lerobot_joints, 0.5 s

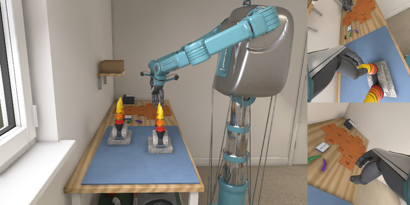R joints 55 42 -77 69 39 -93 128, 472 -429 241, 0 0 -100, -10 -99 0, 40, tips 15 19 125, 24 74 126, 6 74 126. L joints 65 3 -96 63 69 -51 1, 448 -45 236, -12 24 -96, -44 86 26, 14, tips 24 -31 124, 25 -62 126, 5 -57 124. Torso joints 555. Base. Camera 514 1286 573, -3 -97 -23, -100 2 1
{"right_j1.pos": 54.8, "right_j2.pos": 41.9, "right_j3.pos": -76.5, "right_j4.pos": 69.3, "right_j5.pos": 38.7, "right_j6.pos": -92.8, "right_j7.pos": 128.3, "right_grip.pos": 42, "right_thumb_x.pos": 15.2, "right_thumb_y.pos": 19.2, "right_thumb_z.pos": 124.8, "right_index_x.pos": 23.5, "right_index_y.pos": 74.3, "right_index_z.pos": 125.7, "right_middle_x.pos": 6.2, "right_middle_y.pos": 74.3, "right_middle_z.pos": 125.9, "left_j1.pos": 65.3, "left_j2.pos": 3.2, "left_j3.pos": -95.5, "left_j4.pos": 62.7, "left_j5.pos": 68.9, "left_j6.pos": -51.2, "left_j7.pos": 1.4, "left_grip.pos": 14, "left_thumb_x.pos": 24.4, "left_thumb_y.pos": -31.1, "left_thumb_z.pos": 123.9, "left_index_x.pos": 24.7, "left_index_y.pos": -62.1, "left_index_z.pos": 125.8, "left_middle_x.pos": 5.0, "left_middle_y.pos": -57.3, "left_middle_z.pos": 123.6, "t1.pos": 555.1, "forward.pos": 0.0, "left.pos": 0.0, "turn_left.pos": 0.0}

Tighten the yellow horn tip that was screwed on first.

{"right_j1.pos": 54.8, "right_j2.pos": 42.0, "right_j3.pos": -76.5, "right_j4.pos": 69.4, "right_j5.pos": 38.8, "right_j6.pos": -92.7, "right_j7.pos": 128.3, "right_grip.pos": 42, "right_thumb_x.pos": 15.3, "right_thumb_y.pos": 18.9, "right_thumb_z.pos": 124.8, "right_index_x.pos": 23.5, "right_index_y.pos": 74.5, "right_index_z.pos": 125.7, "right_middle_x.pos": 6.1, "right_middle_y.pos": 74.4, "right_middle_z.pos": 125.8, "left_j1.pos": 65.0, "left_j2.pos": 2.1, "left_j3.pos": -94.6, "left_j4.pos": 60.2, "left_j5.pos": 74.1, "left_j6.pos": -51.9, "left_j7.pos": -11.5, "left_grip.pos": 0, "left_thumb_x.pos": 11.0, "left_thumb_y.pos": -64.2, "left_thumb_z.pos": 108.7, "left_index_x.pos": 20.7, "left_index_y.pos": -41.6, "left_index_z.pos": 117.8, "left_middle_x.pos": 5.2, "left_middle_y.pos": -46.0, "left_middle_z.pos": 117.3, "t1.pos": 555.2, "forward.pos": -0.1, "left.pos": 0.0, "turn_left.pos": 0.0}
